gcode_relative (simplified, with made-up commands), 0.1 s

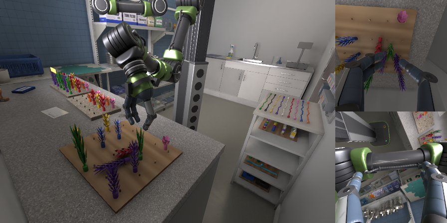R 258 -221 1550, 0 0 -100, 100 0 0, 126, tips 0 -75 146, 12 74 147, -12 74 147. L 449 611 1073, 0 0 -100, -41 91 0, 33, tips 0 26 145, 12 -24 146, -12 -24 146. Base. Camera 558 1020 1324, -40 -80 -45, -91 41 6

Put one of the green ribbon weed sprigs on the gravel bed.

T2 G91 G1 X0.0 Y-0.2 Z-10.9 A0.0 B0.0 C0.0 S33.4
